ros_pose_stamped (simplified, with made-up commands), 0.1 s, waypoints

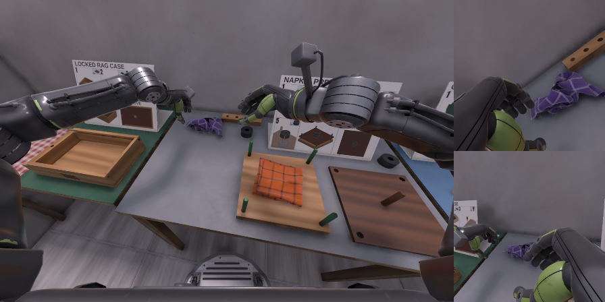R 443 -47 271, 13 75 -64, 99 -10 9, 39, tips 15 20 125, 21 74 126, 4 74 125, -13 75 122, -28 77 110. L 603 162 156, 15 -3 -99, -97 17 -15, 46, tips 15 -16 124, 21 -78 125, 4 -77 125, -12 -78 122, -27 -80 109. Base. Head 0 48. Camera 96 -4 503, 67 0 -74, 0 -100 0
right_pose: {position: {x: 0.4428, y: -0.0467, z: 0.2711}, orientation: {x: -0.659, y: -0.622, z: -0.340, w: 0.252}}
right_gripper: {position: 0.0393}
right_thumb: {thumb_x: 0.0150, thumb_y: 0.0198, thumb_z: 0.1245}
right_index: {index_x: 0.0212, index_y: 0.0740, index_z: 0.1257}
right_middle: {middle_x: 0.0037, middle_y: 0.0740, middle_z: 0.1254}
right_ring: {ring_x: -0.0126, ring_y: 0.0750, ring_z: 0.1218}
right_little: {little_x: -0.0278, little_y: 0.0769, little_z: 0.1096}
left_pose: {position: {x: 0.6032, y: 0.1623, z: 0.1562}, orientation: {x: -0.641, y: 0.764, z: -0.059, w: 0.049}}
left_gripper: {position: 0.0461}
left_thumb: {thumb_x: 0.0148, thumb_y: -0.0163, thumb_z: 0.1243}
left_index: {index_x: 0.0213, index_y: -0.0775, index_z: 0.1251}
left_middle: {middle_x: 0.0038, middle_y: -0.0773, middle_z: 0.1250}
left_ring: {ring_x: -0.0124, ring_y: -0.0779, ring_z: 0.1217}
left_little: {little_x: -0.0275, little_y: -0.0798, little_z: 0.1094}
base: {forward: 0.0000, left: 0.0000, turn_left: 0.000}
head: {pan: 0.001, tilt: 0.836}

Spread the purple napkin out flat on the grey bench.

right_pose: {position: {x: 0.4463, y: -0.0415, z: 0.2694}, orientation: {x: -0.660, y: -0.622, z: -0.338, w: 0.252}}
right_gripper: {position: 0.0390}
right_thumb: {thumb_x: 0.0148, thumb_y: 0.0200, thumb_z: 0.1245}
right_index: {index_x: 0.0212, index_y: 0.0739, index_z: 0.1256}
right_middle: {middle_x: 0.0037, middle_y: 0.0746, middle_z: 0.1254}
right_ring: {ring_x: -0.0126, ring_y: 0.0748, ring_z: 0.1218}
right_little: {little_x: -0.0278, little_y: 0.0769, little_z: 0.1094}
left_pose: {position: {x: 0.6065, y: 0.1670, z: 0.1529}, orientation: {x: -0.639, y: 0.765, z: -0.057, w: 0.045}}
left_gripper: {position: 0.0464}
left_thumb: {thumb_x: 0.0149, thumb_y: -0.0161, thumb_z: 0.1243}
left_index: {index_x: 0.0213, index_y: -0.0781, index_z: 0.1251}
left_middle: {middle_x: 0.0037, middle_y: -0.0772, middle_z: 0.1251}
left_ring: {ring_x: -0.0124, ring_y: -0.0783, ring_z: 0.1216}
left_little: {little_x: -0.0274, little_y: -0.0794, little_z: 0.1095}
base: {forward: 0.0375, left: 0.0370, turn_left: 0.001}
head: {pan: -0.003, tilt: 0.836}
